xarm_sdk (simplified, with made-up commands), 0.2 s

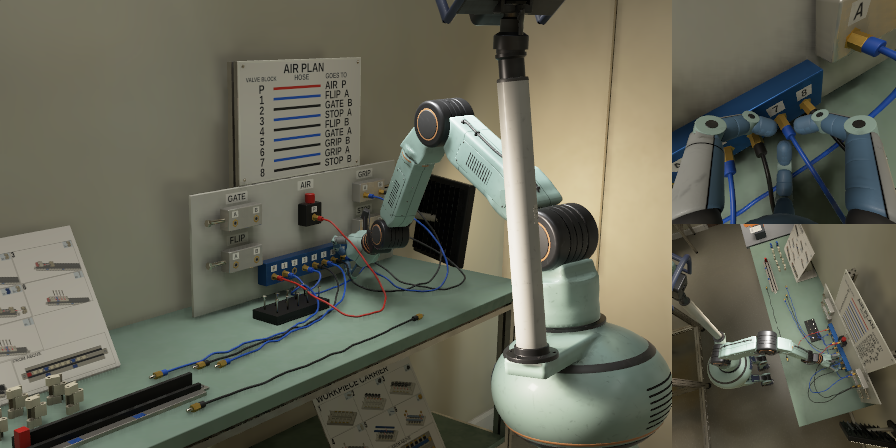R 684 -227 63, 83 -34 -44, -56 -55 -62, 23, tips 0 -17 131, 18 10 132, -18 11 132. Base. Camera -790 1548 659, 63 -74 -21, -76 -65 1
arm.set_servo_cartesian([684.4, -226.7, 63.2, -125.2, -40.2, -87.8])
arm.set_gripper_position(140)
arm.move_thumb(0.0, -17.2, 130.7)
arm.move_index(17.7, 10.5, 132.2)
arm.move_middle(-18.1, 11.1, 132.3)
base.move(0.0, 0.0, 0.0)

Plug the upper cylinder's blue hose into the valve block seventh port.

arm.set_servo_cartesian([687.5, -226.7, 63.6, -125.4, -40.3, -87.9])
arm.set_gripper_position(178)
arm.move_thumb(0.0, -27.2, 134.7)
arm.move_index(16.7, 9.5, 132.2)
arm.move_middle(-19.3, 11.7, 132.7)
base.move(0.1, 0.0, 0.0)
